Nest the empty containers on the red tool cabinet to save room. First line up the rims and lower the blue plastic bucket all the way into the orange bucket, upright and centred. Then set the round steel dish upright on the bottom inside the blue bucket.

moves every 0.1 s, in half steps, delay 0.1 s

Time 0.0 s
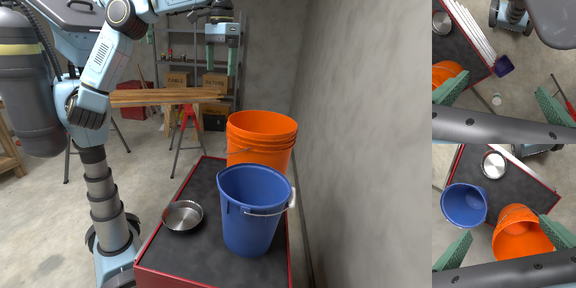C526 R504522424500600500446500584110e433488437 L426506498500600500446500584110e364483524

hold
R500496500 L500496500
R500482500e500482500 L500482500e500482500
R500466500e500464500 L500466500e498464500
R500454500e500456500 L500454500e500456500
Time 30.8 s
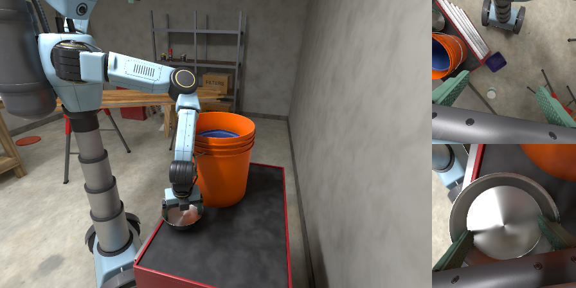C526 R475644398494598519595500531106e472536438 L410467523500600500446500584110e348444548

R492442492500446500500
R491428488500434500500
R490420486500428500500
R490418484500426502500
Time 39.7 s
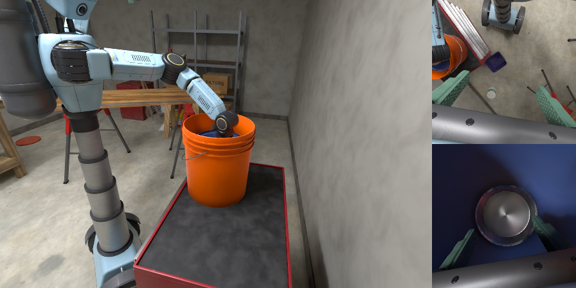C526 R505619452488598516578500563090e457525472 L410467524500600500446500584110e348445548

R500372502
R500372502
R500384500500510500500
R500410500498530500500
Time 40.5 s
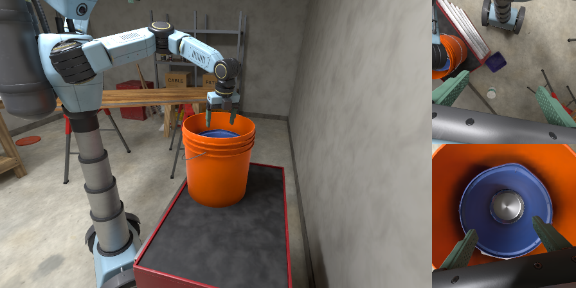C526 R506575452494598517594500533090e447499479 L410467524500600500446500584110e348445548

R495476497496578501500e479450497
R493476496496578501500e476460502
R488478495496578501500e474464502
R488482495497576503500e476460496
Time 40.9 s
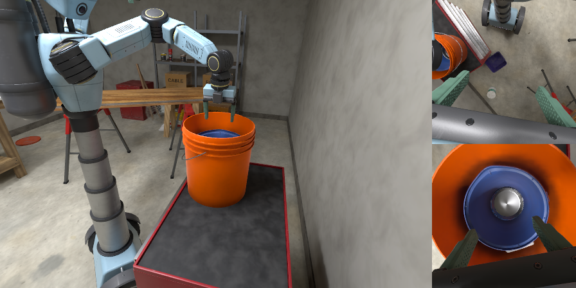C526 R504570451503599514597501474090e443489479 L410467523500600500446500584110e348444548

R491488496497552503500e485464489
R498494499498522500500e496470484
R500500500500504500500e503472481
R498498499500514500460e499478486
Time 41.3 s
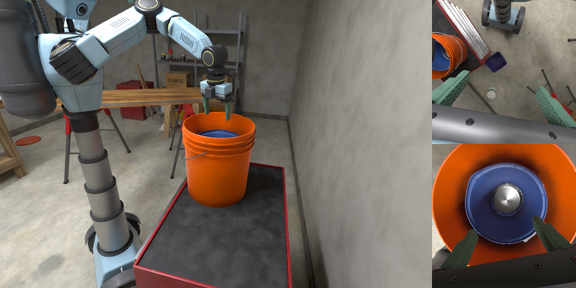C526 R503567451506599510580501440090e439482477 L410467524500600500446500584110e348445548

R488492495499544502460e488476493
R479486491499570504460e481466488
R473486490499578504460e479456481
R470490489499578504472e477462483
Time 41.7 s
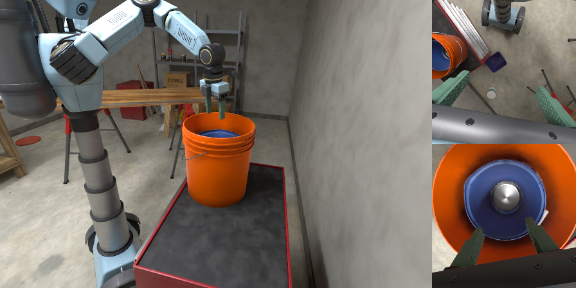C526 R500565450508599508558502419062e437475474 L410467524500600500446500584110e348444548

R469492489499578504500e478466485
R462496489499578506500e479472489
R457498486501578506500e479476491
R457500486501578504500e479478491
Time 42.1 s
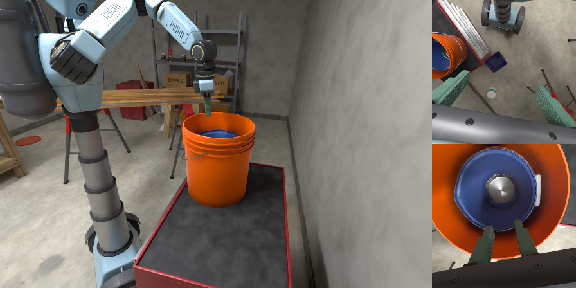C526 R493564447507600503503502400034e432468470 L410467524500600500446500584110e348444548

R457500486503580503500e481476488
R455500486503580503500e481476488
R455500486503578503500e480482493
R456502488503576503500e482486492
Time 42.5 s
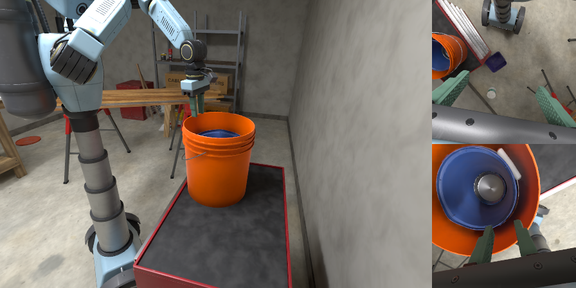C526 R483564444505600501446504416034e428462468 L410467523500600500446500584110e348444548

R458508488505574503500e485492498
R466518488505562503500e498494492
R475532492502544501500e513500493
R486532495500528500500
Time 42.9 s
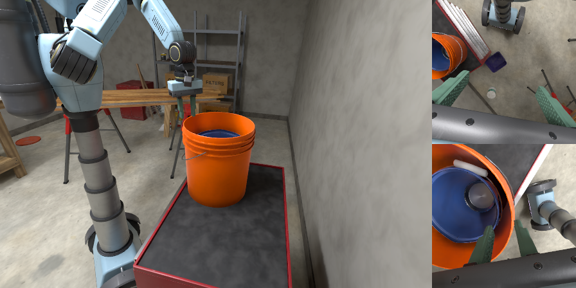C526 R474567441504600502409504459034e426460466 L410467524500600500446500584110e348445548

R493518498500512500500
hold
hold
hold
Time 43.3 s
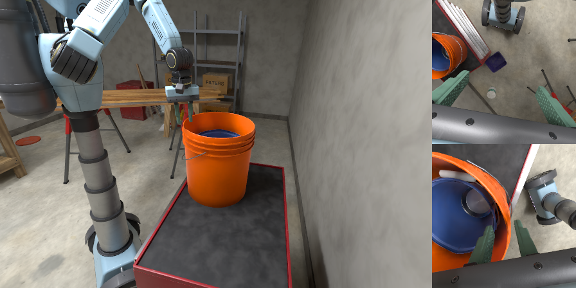C526 R473570441504600501406504467034e427461466 L410467524500600500446500584110e348444548

R500526502e516522515
R499554502e531544527
R499570502e539556532
R500572500e540560527
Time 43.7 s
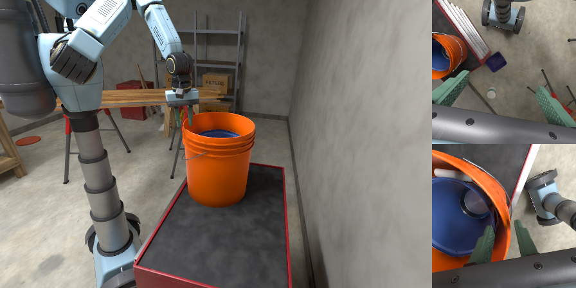C526 R472578441504600501406504467034e432468471 L410467524500600500446500584110e348444548

R500560498500500500500e534552520
R498546499e525540517
R500538500e519534512
R500534502e515530511
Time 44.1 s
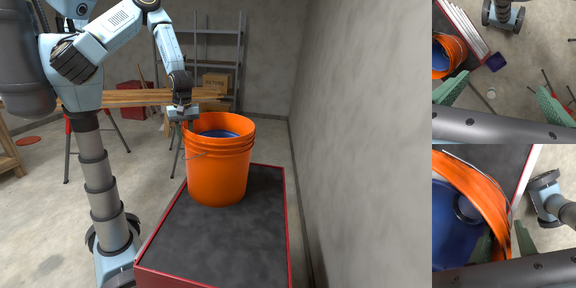C526 R472589441504600501406504467034e438477474 L410467523500600500446500584110e348444548

R500520500
hold
hold
R498498500500500500466
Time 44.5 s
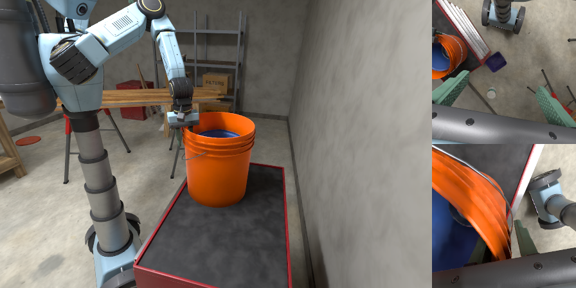C526 R472594441504600501406504467034e440481476 L410467524500600500446500584110e348444548

hold
R500500502
hold
R502500501
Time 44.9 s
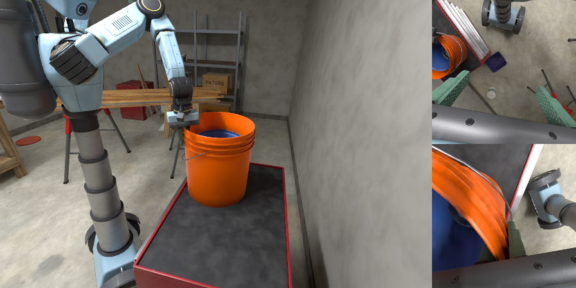C526 R472594441503600501405503467013e440481476 L410467524500600500446500584110e348444548

R502492501
R502482501503500495500
R502472501502498493500
R503468503503498489500
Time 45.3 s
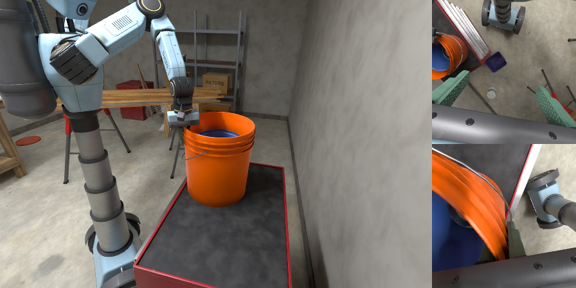C526 R472592441501600500405501468013e438480476 L410467523500600500446500584110e348444548

R505474505
hold
R509478504
R507480504506500484500
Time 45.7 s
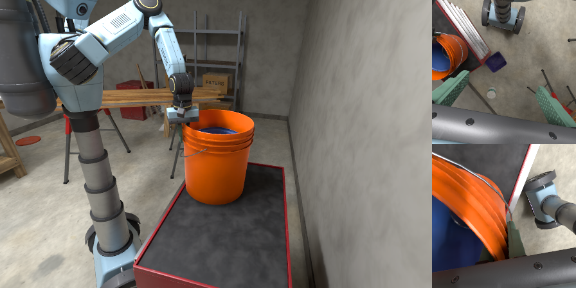C526 R472590440501600500406501467013e437479476 L410467523500600500446500584110e348444548

R505484505509500479500
hold
R505486503505500486500
hold
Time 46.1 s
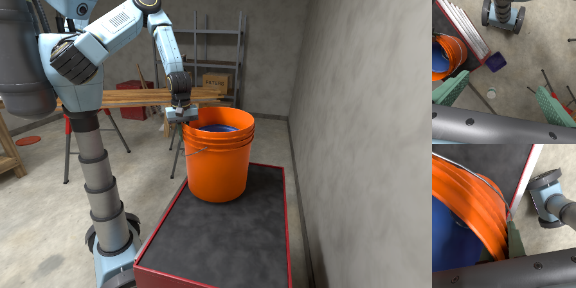C526 R472589441505600502406505467013e437477475 L410467524500600500446500584110e348444548

R506488507506500484500
hold
hold
R503488503
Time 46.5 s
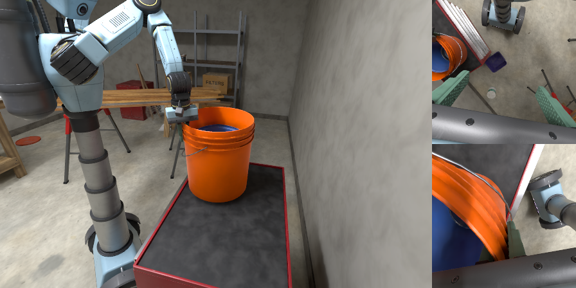C526 R472589441506600502406506467013e437477475 L410467524500600500446500584110e348444548

R505490503505500486500
R519488510
R541486517
R563486522507500486500
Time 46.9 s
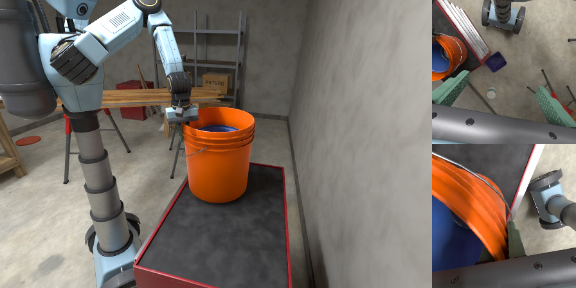C526 R473589441506600501406506467013e437477475 L410467523500600500446500584110e348444548

R583488527508500482500
R592486531
R594484530
R592486531
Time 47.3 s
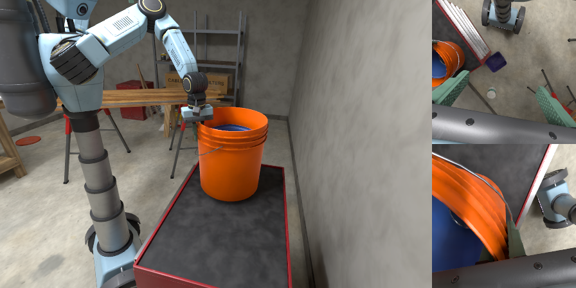C526 R488589444505600501405505468013e441482476 L410467523500600500446500584110e348444548

R594488530
R587488528
R574488525
R554494520
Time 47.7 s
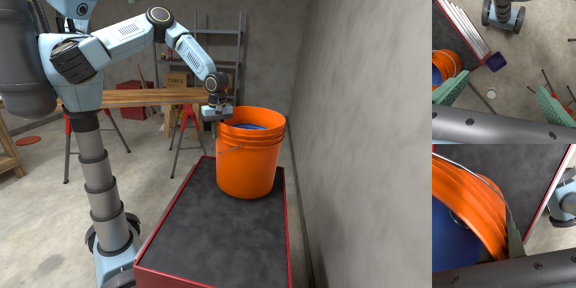C526 R506589449505600501405505468013e448491474 L410467524500600500446500584110e348444548

R534502514
R518508508
R512510505e517514492
R507514504500500502521e511512493
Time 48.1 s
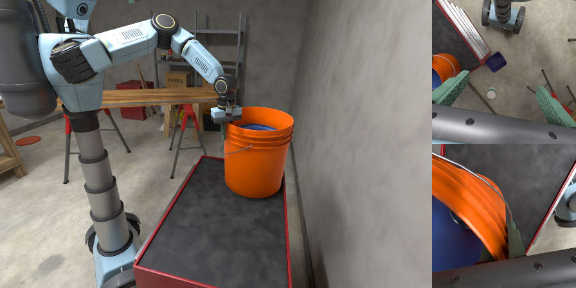C526 R513592452506600502406506467013e452495473 L410467524500600500446500584110e348444548

Re508500492
R499504504
hold
hold
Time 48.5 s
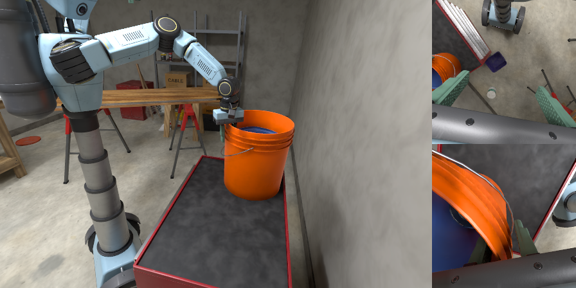C526 R514593452504600501406504467034e454497472 L410467524500600500446500584110e348444548

hold
hold
hold
hold
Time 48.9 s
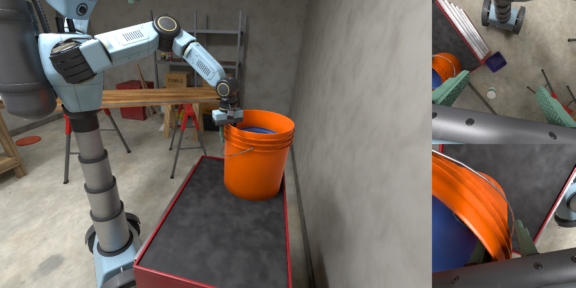C526 R514594452505600502406506467034e453497472 L410467524500600500446500584110e348444548

hold
R500476500
R500448500
R500426500
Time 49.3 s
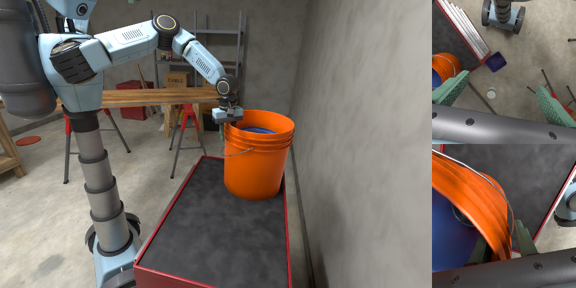C526 R514590452505600502406506467034e453496472 L410467524500600500446500584110e348445548

R498416500
R498408499
R491408498e470450497
R471418491e461446501
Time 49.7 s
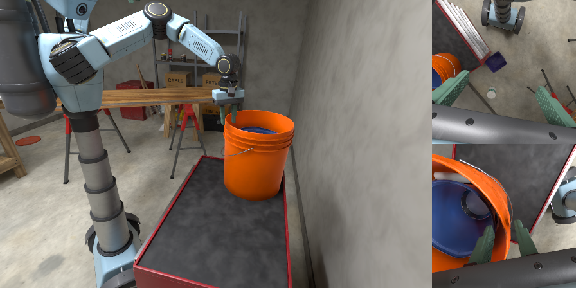C526 R514572452506600502406506467034e447487473 L410467524500600500446500584110e348444548

R455434484e455448503
R467462490e471456491
R489488497e493462473
Re506466466
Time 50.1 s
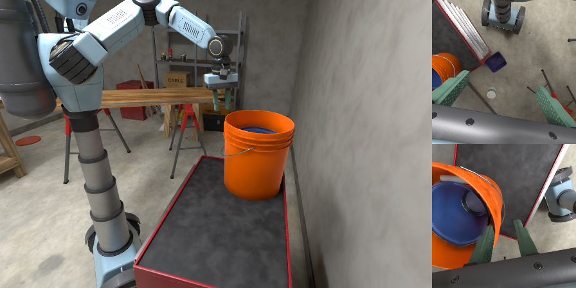C526 R507560450506600502406506467034e440476472 L409467524500600500446500584110e348444548

R500502500500500500540e505468464
R473494492500500500540e486464477
R442486481500500500540e461462491
R436484481500500500540e456466498
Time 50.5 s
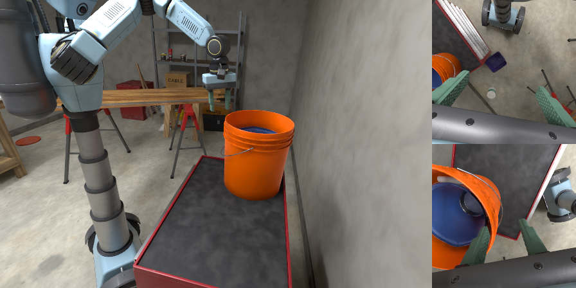C526 R501559448506600502406506467064e436466465 L410467524500600500446500584110e348444548

R449490484500500500540
R473494490500500500532
hold
R500500500
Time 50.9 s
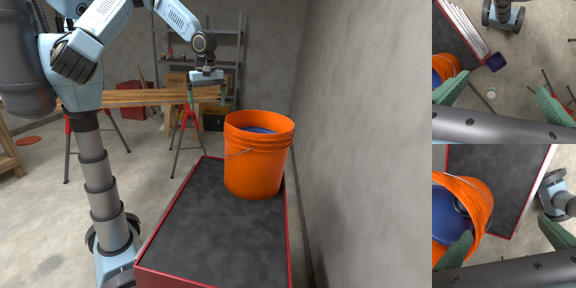C526 R494557446506600502406507468110e431462465 L410467523500600500446500584110e348444548

hold
hold
hold
hold
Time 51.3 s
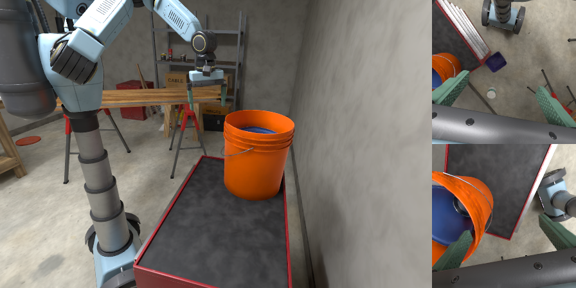C526 R494557446506600502406506468110e431462465 L410467524500600500446500584110e348444548

hold
hold
hold
hold
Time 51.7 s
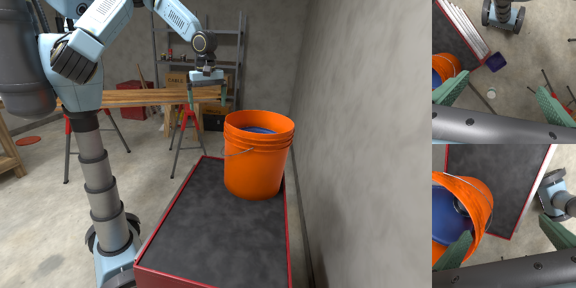C526 R494557446506600502406506468110e431462465 L410467524500600500446500584110e348444548

hold
hold
hold
hold
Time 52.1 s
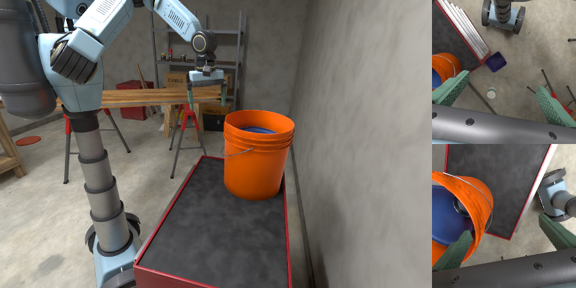C526 R494557446506600502406506468110e431462465 L410467524500600500446500584110e348444548

done
